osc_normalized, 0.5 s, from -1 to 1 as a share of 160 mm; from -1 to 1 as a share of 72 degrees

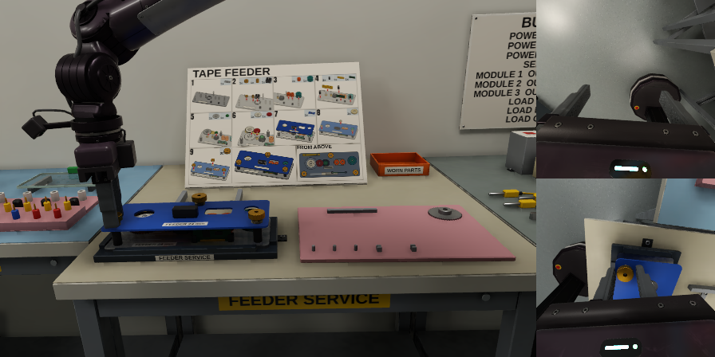R 552 7 68, 0 0 -100, 78 -63 0, 32. L 486 356 158, 0 0 -100, 0 -100 0, 110. Base. Camera -14 278 307, 63 -71 -31, -76 -65 -4

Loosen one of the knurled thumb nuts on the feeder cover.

[-0.003, -0.006, -0.001, 0.004, -0.006, -0.828, 0.42, 0.000, 0.000, 0.000, 0.000, 0.000, 0.000, -1.00, 0.000, 0.000, 0.000]
